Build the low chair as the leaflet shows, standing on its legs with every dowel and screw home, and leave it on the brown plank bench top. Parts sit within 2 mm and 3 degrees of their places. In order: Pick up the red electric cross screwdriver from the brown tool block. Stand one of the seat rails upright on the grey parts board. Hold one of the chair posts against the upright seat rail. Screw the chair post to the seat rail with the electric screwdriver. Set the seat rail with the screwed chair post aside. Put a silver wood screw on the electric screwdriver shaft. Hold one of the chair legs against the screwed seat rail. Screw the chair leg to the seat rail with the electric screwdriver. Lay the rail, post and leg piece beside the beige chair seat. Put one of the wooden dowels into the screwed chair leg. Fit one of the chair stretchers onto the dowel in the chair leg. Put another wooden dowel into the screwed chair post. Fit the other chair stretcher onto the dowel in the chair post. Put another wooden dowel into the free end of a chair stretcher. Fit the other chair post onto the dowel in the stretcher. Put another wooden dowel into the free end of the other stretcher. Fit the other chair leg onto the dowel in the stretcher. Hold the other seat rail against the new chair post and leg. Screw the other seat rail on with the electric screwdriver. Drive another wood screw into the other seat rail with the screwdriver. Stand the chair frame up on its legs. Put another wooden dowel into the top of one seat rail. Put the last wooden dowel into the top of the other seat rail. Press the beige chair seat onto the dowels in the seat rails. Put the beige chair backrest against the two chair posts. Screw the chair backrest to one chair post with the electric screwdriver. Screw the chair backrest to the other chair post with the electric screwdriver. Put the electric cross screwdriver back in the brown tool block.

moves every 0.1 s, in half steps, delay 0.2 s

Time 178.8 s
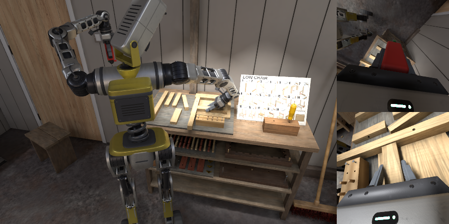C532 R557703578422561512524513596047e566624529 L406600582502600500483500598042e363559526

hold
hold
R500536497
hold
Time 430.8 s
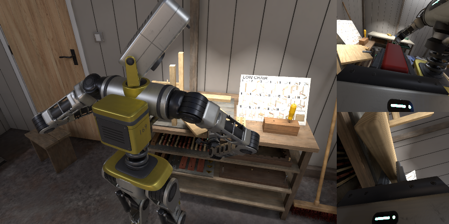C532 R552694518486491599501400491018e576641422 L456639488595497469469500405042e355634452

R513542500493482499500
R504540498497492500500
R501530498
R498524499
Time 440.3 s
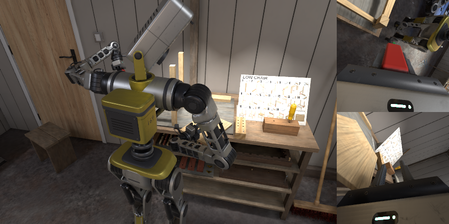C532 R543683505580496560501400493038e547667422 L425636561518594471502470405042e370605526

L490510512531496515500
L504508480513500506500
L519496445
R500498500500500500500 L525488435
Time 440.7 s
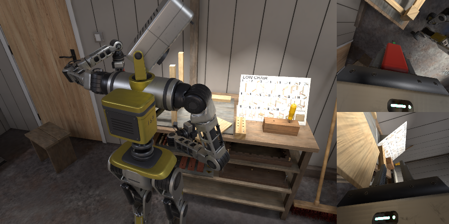C532 R543683505582500557500400500038e545668422 L422638567501600501510501400042e367604523

L520492450497500500500
L512498469
L506500487497500500500
R500500500
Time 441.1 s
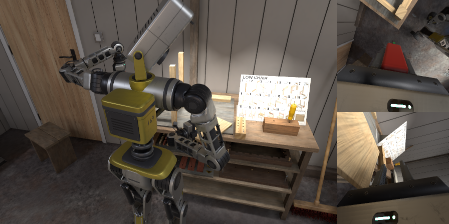C532 R543683505582500557500400500038e545668422 L426637555500600500510500400042e365603521

hold
hold
hold
Re513496513
hold
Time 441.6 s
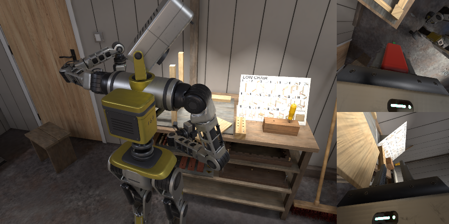C532 R543683505582500557500400500038e545668422 L426637554500600500509500400042e365603522

hold
L500498500
hold
hold
B497500504
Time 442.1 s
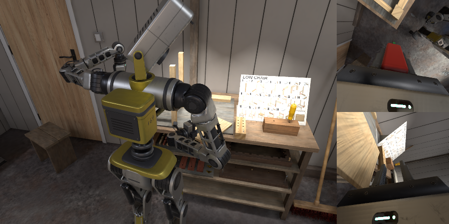C532 R543683505582500557500400500038e547667423 L426637554500600500509500400042e365603522

B490500518
B481499535
R497498497 L495496496 B474499547
B473499548
B479499539
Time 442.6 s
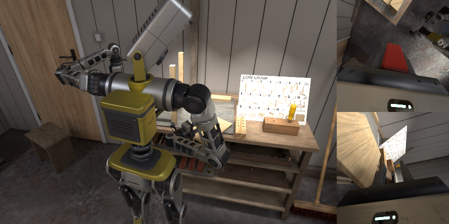C532 R536683506578500563500400500038e545667424 L416637546500600499517499401042e355603505

B489500521
hold
R503502503 L505500504
L502498501
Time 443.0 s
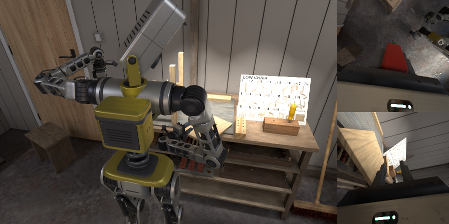C532 R525683504571500570500400500038e543668424 L402637533500600500526500404042e348603490

hold
hold
hold
hold
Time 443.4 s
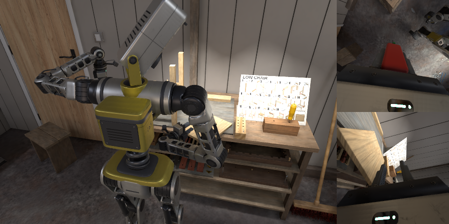C532 R526683505572500570500400500038e544667424 L403637534500600500526500403042e348603491

R500512500e491504492
R500528500
R497554500
R496574502
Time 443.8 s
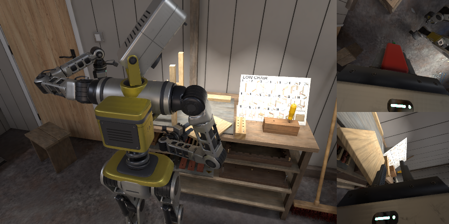C532 R526686505572500570500400500038e542668423 L403637534500600500526500403042e348603491

R496582502500498500500e475506515
R499578502e477504522
R499560502e479504516
R497538500
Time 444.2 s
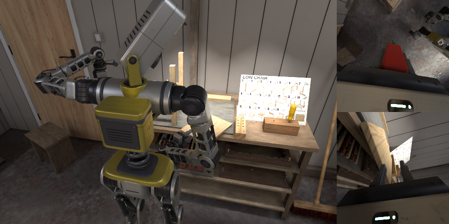C532 R525703505571499570499400499038e536670427 L403637534500600500526500403042e348603491

R500516500
hold
hold
R500502500
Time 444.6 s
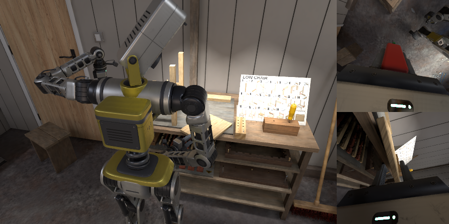C532 R525708505571500570500400500038e534670428 L403637534500600500526500403042e348603491

hold
hold
hold
R506498505
R514498514
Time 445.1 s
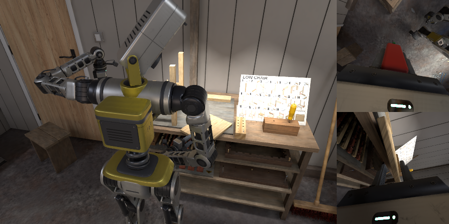C532 R525708505571500570500400500038e534670428 L403637534500600500526500403042e348603491

R524500522
R528502526
R531502528
R531500528500498500500
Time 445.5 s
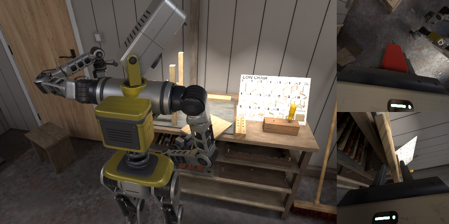C532 R530708510571500570500400500038e536670429 L403637534500600500526500403042e348603491

R525500523
R517500517
R508498509
hold
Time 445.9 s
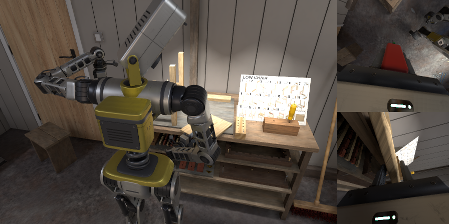C532 R535708515570500571500400500038e538669432 L403637534500600500526500403042e348603491

hold
R500502500500500500462
hold
hold
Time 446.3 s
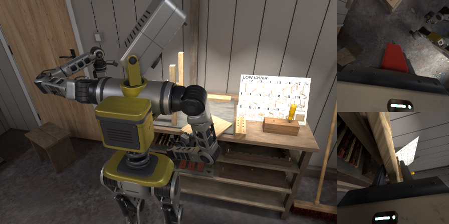C532 R536708515570500571500400500018e538669432 L403637534500600500526500403042e348603491

hold
hold
hold
R500488500
R500478500e516496500
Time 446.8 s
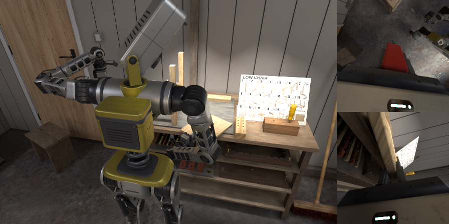C532 R536708515570500571500400500018e538669432 L403637534500600500526500403042e348603491

R500466500e518494500
R500458500e517494498
R503450500
R504446501503498497500
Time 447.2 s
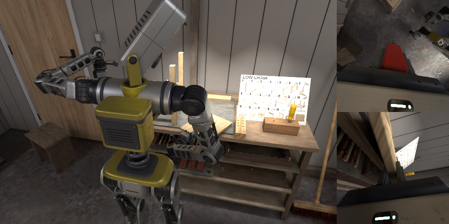C532 R535702515570502571501400502018e542668431 L403637534500600500526500403042e348603491

R517458504504490498500
R531474507505480497500
R548494508505468497500
R556510507505458497500
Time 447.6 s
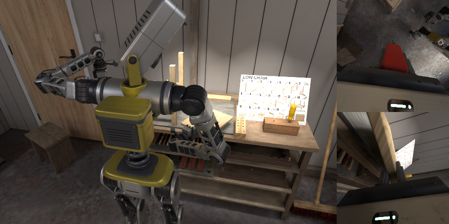C532 R539694516564502577502400502018e551664427 L403637534500600500526500403042e348603491

R557516503504454495500
R552514499504452498500e576438489
R547508497504454498500e565438496
R542502493504454498500
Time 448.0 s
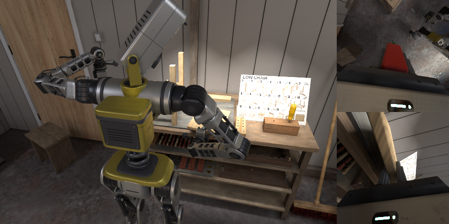C532 R551697517531501595501400501018e570651423 L403637534500600500526500403042e348603491

R536498491504454498500
R532494490506454499500
R523490491504454501500
R516492490503454500500
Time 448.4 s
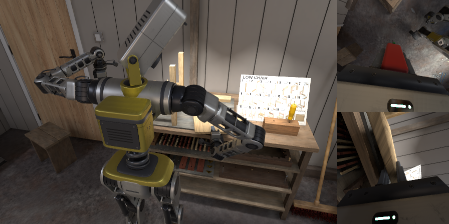C532 R559698515494501600500400501018e581639423 L403637534500600500526500403042e348603491

R510496490504454501500
R505504491504456501500
R499520494503470503500
R497532497503484503500
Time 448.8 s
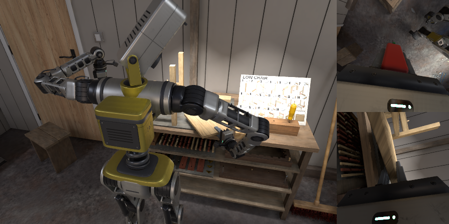C532 R562698513457501590499400501018e583634428 L403637534500600500526500403042e348603491

R496534499503494503500
R498528499
R498522499
R500514500
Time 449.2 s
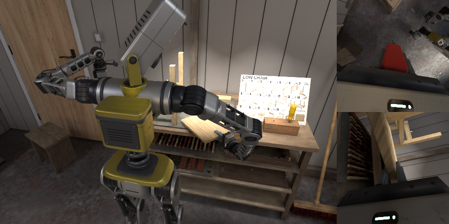C532 R561706512450501587499400501018e578641433 L403637534500600500526500403042e348603491

R500506500504498501500
R498502499
R498500499502500501500
hold
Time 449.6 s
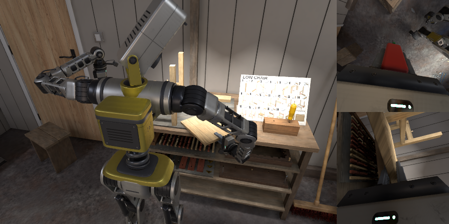C532 R561708512450500587500400500018e576644434 L403637534500600500526500403042e348603491

R500498500
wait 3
R500500500500500500520
hold
hold
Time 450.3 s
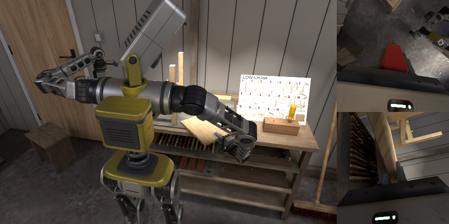C532 R561708512450500587500400500024e576644434 L403637534500600500526500403042e348603491

hold
hold
R495500493500506500500
R489502488500516500500
R481502479500534500500
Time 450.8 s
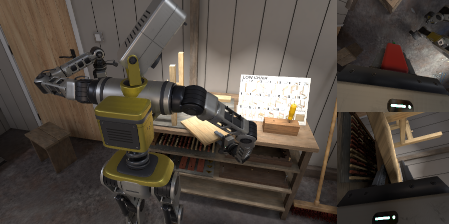C532 R561708512451500587500400500038e576643433 L403637534500600500526500403042e348603491

R473500470500550500500
R467498471500558500500
R465498479500560500500
R464500494500562500500e456546469
